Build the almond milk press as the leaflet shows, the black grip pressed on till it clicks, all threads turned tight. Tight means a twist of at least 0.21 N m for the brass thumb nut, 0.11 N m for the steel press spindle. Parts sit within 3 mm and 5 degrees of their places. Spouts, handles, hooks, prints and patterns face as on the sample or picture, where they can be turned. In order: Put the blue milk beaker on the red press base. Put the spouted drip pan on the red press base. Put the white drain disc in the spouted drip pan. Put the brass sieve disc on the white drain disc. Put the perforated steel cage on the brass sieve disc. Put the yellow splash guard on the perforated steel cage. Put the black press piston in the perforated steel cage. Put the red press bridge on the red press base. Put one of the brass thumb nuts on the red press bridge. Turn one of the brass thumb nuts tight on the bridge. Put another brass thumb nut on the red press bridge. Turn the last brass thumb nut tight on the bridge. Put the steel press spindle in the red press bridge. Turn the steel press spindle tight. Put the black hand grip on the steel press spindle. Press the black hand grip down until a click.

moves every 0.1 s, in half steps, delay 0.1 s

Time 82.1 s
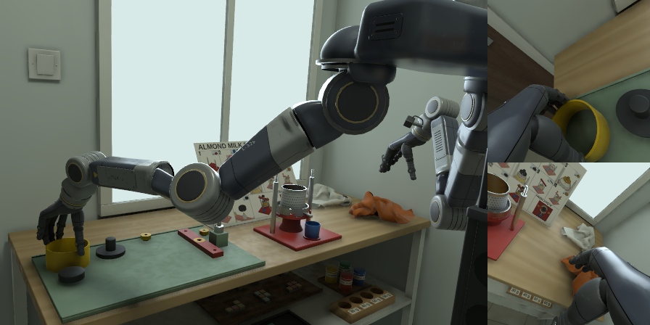C511 R624560557500600500451500587096t515488623i521606624m504606625r487607622l472604602e639574497 L397600477499600499580500440094t515508624i521398625m504399625r488404622l472405607e483549419

Li500514503m500508501
L503498501t500479503i500515503r500504500
L505490502
L511476504
L521458508r500501500
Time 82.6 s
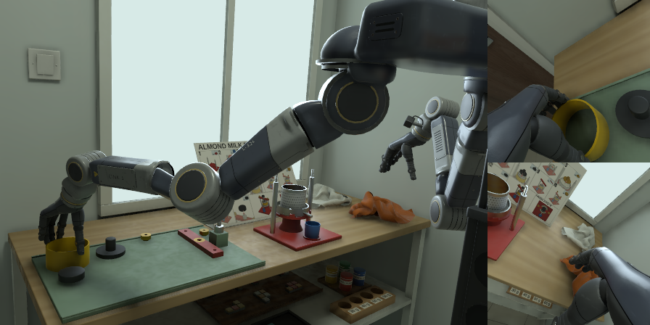C511 R624561557500600500451500587096t515488623i521606624m504606625r487607622l472604602e639574497 L397599478499600499580500439093t515507625i522399626m504400626r487405621l473407608e483550419

L535442515502502499500e500502485
L551438526e503506486
L566442537500502500500e508512492
L577450543500504500500
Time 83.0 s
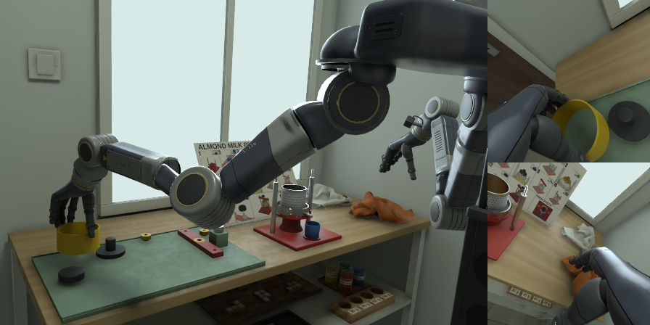C511 R624560557500600500451500587096t515488623i521606624m504606625r487607622l472604602e639574497 L406587483500600500579501439093t515507625i522399626m504400626r487405621l473407608e485552416

L585458546
L591466550499504498500
L594468551
L591470550500502500500
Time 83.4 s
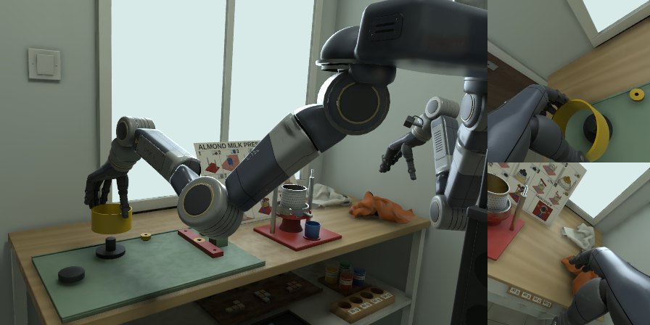C511 R624560557500600500451500587096t515488623i521606624m504606625r487607622l472604602e639574497 L425579493499600500577500437093t515507625i522399626m504400626r487405621l473407608e488556418

L591472550500504500500e504504520
L592470551499504498500e500498524
L591468550499504498500e501496532
L591468550e502494539
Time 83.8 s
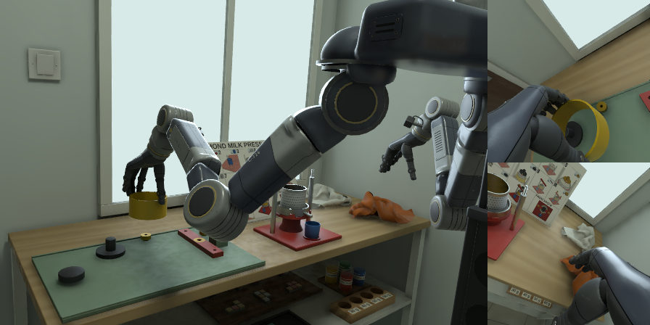C511 R625561557500600500451500587096t515488623i521606624m504606625r487607622l472604602e639574497 L445572505500600500576500435093t515507625i522399626m504400626r487405621l473407608e490557423

L591468550500504500500e501492541
L591468550e498488546
L591466550500504500500
L591466550
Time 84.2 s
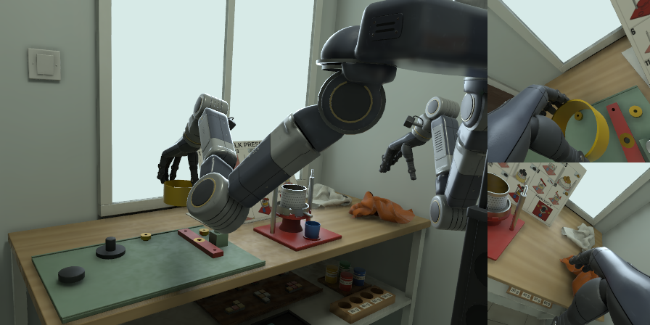C511 R625561557500600500451500587096t515488623i521606624m504606625r487607622l472604602e639574497 L465566516499600500575500433093t515507625i522399626m504400626r487405621l473407608e490555433

L591466550499504498500
L589466549
L589466549500502500500e509470566
L591466548500504500500e514466566
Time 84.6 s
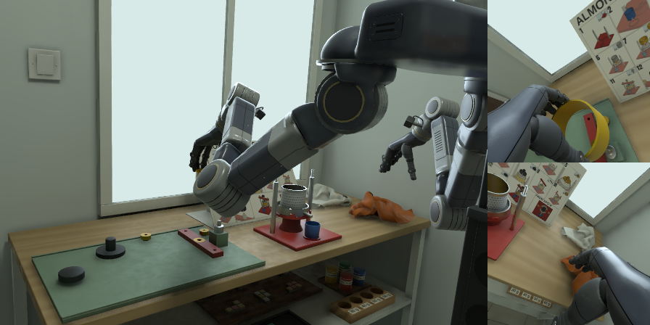C511 R625561557500600500451500587096t515488623i521606624m504606625r487607622l472604602e639574497 L485558528500600500573500432093t515507625i522399626m504400626r487405621l473406608e492549447

L591466548e521466569
L589464549502504499500e529466570
L589464549e533462571
L589466549500504500500
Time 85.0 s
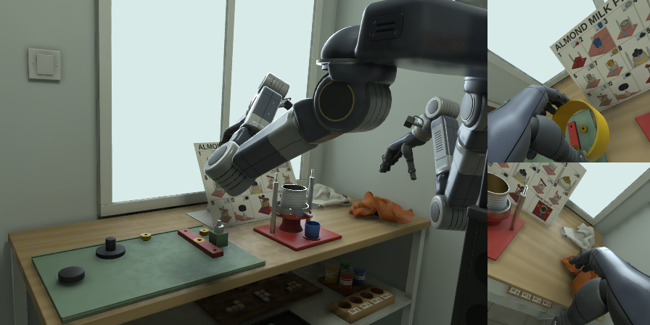C511 R625561557500600500451500587096t515488623i521606624m504606625r487607622l472604602e639574497 L505551539500600500571500430093t515507625i522399626m504400626r487405621l473406607e497541463

L591472548
L591480548500502500500
L591490548502504499500t501479503i498513502m500507500r501502501
L585508546502504499500
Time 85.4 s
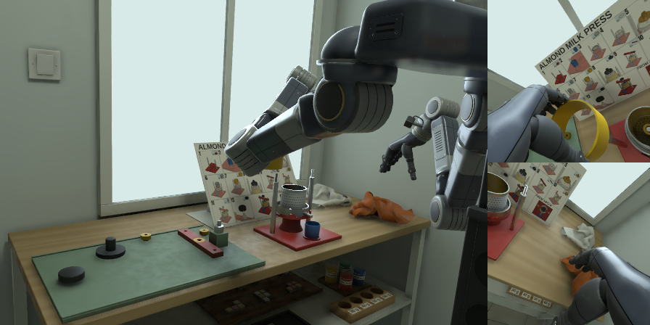C511 R625561557500600500451500587096t515488623i521606624m504606625r487607622l472604602e639574497 L522546549500600499570500429093t515507625i522399626m504400626r487405621l473406607e506536473

L577528541e550488530
L563544534500502500500
L545554524502502499500
L527556512502502499500
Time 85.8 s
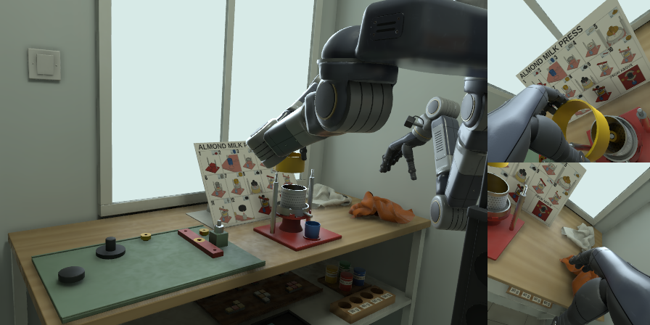C511 R625561558500600500451500587096t515488623i521606624m504606625r487607622l472604602e639574497 L541553560500600499568500427092t516507625i521399625m504400626r488405622l472406607e519534481

L512546503
L504530500
L501512497
Lt499479503i500513502r500502500
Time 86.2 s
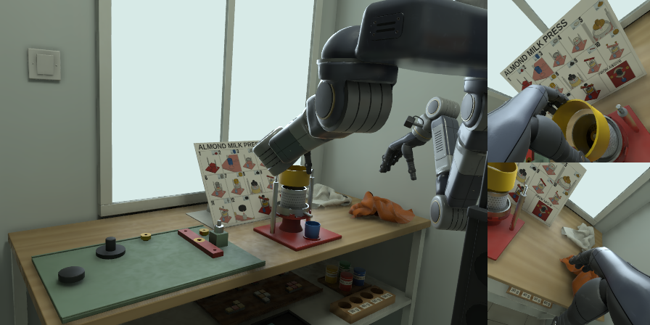C511 R625561557500600500451500587096t515488623i521606624m504606625r487607622l472604602e639574497 L544562561500600500568500427092t516507625i521399625m504400626r488405622l472406607e521537480

hold
hold
hold
hold
L498500495
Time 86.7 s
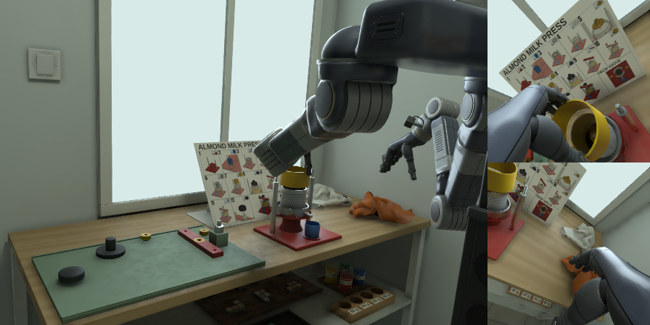C511 R625561557500600500451500587096t515488623i521606624m504606625r487607622l472604602e639574497 L544562561500600500568500426092t515507625i521400625m504400625r488405622l472405607e521538480

hold
hold
hold
L499512498499500503500
L501526497495500504500
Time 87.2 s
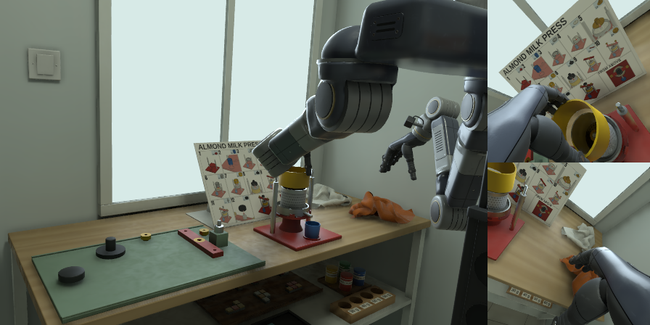C511 R625561557500600500451500587096t515488623i521606624m504606625r487607622l472604602e639574497 L544562561500600500568500426092t515507625i521400625m504400625r488405622l472405607e520538479

L501542497
L499552498
L498556496
L498550496e498516490
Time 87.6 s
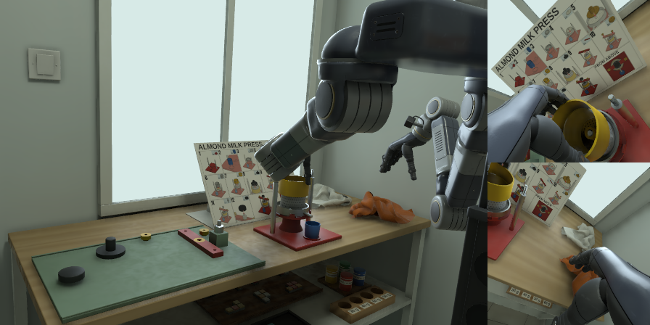C511 R625561557500600500451500587096t515488623i521606624m504606625r487607622l472604602e639574497 L544573561498600498568500426092t515507625i521400625m504400625r488405622l472405607e522543477

L498536496
L498522496
L501510497
hold
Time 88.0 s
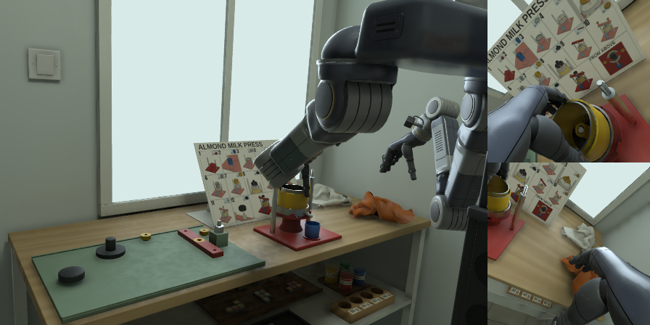C511 R625561557500600500451500587096t515488623i521606624m504606625r487607622l472604602e639574497 L544581561498600498568499427092t515507625i521400625m504400625r488405622l472405607e522545476

hold
hold
L499502498t498479503r500503500
L499506498
L501508497
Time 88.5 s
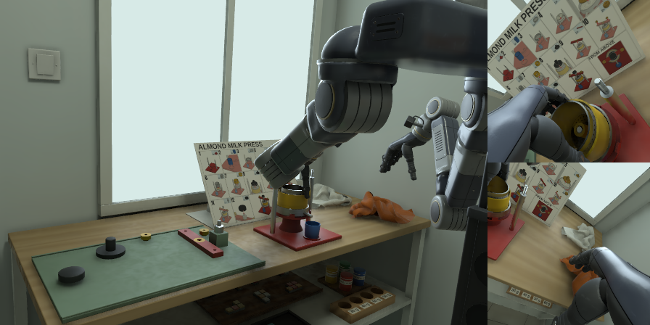C511 R625561557500600500451500587096t515488623i521606624m504606625r487607622l472604602e639574497 L544581561498600498568500426092t514507624i521400625m504400625r487406622l472405607e522545476

L501506497
L499504498
hold
L498500496
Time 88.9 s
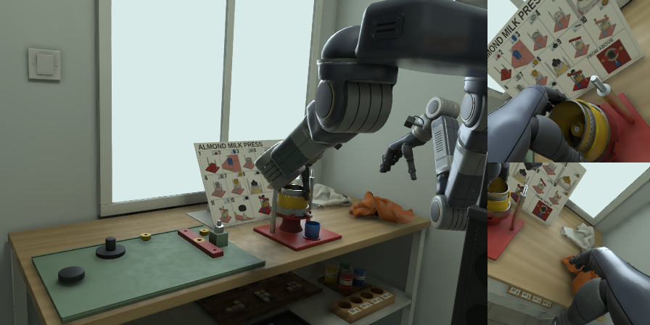C511 R625561557500600500451500587096t515488623i521606624m504606625r487607622l472604602e639574497 L544582561498600498568500426093t514507624i521400625m504400625r487406622l472405607e522545476

Lt501479503r501502500
Lt501484503i500509502m500505500r500501500
Lt500495501i500503501m500502500l500499500
Lt499501500i500499500m500499500r500499500
Lt499502499i500498500m500498500r500498500l500498499
Lt500502499i500497499m500496500r500496500l500497499
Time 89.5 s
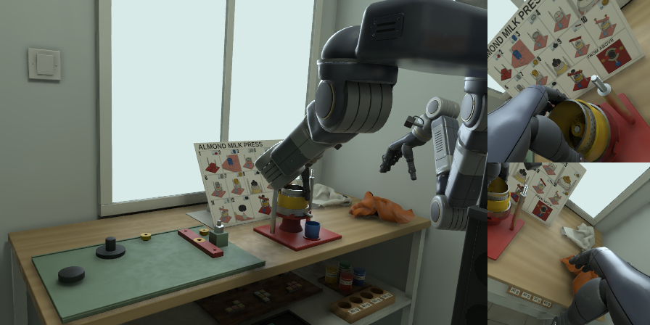C511 R625561557500600500451500587096t515488623i521606624m504606625r487607622l472604602e639574497 L544583561498600498568500426096t514510623i521397625m504399625r487404622l472404607e522545476

Lt500503499i500497499m500495500r500495500l500496498
Lt501508496i500493496m500492497r500486498l500490494
Li500490495m500494498
Lt501503498i500491495l500491495
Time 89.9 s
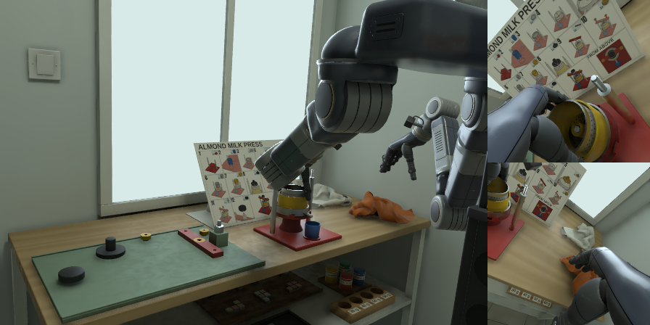C511 R625561557500600500451500587096t515488623i521606624m504606625r487607622l472604602e639574497 L544583561498600498568500426096t515517620i521393624m504391623r487391620l473397603e522545476

Li500495497r500497499
Li500498499l499496497
hold
L499494498
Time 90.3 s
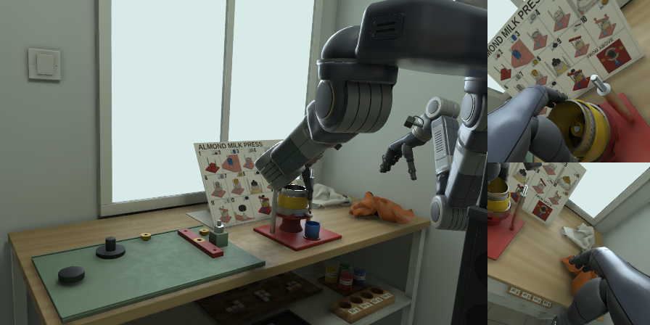C511 R625561557500600500451500587096t515488623i521606624m504606625r487607622l472604602e639574497 L544583561498600498568500426096t515516620i521393624m504390623r487389619l472391599e522545476

L499482498i500497498
L501468497
L498456496
L498452496i500496498
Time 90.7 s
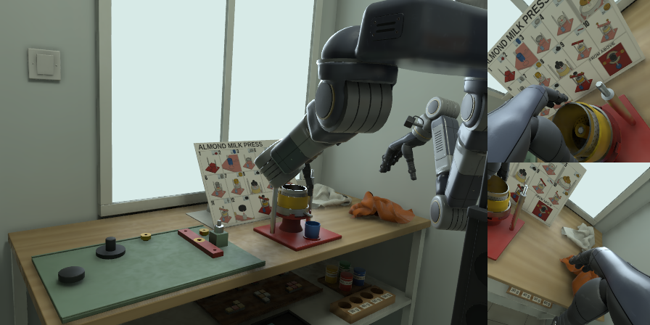C511 R625561557500600500451500587096t515488623i521606624m504606625r487607622l472604602e639574497 L544578561498600498568500427096t515516620i521394624m504390623r487389619l472391599e522544477

L499470498
hold
hold
hold
L498498496
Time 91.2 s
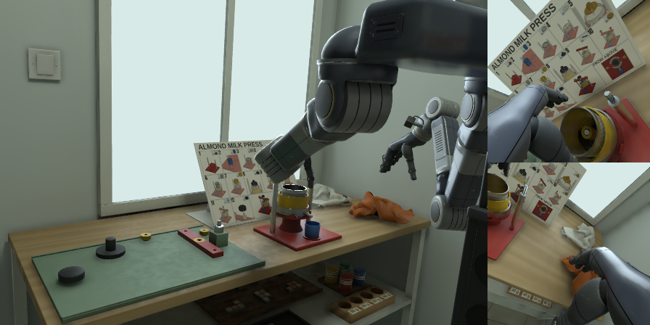C511 R625561557500600500451500587096t515488623i521606624m504606625r487607622l472604602e639574497 L544573561498600498568500426096t515516620i521394624m504390623r487389619l472391599e522542478

Li499497498m500506500r500502500
Lt500499502i497498499m500534496r500521502l501509505
Lt500497502i496499499m501557477r501552490l503536508
Lt500496502i496500499m502552459r502565461l506563489
Lm503530462r502544450l506556462
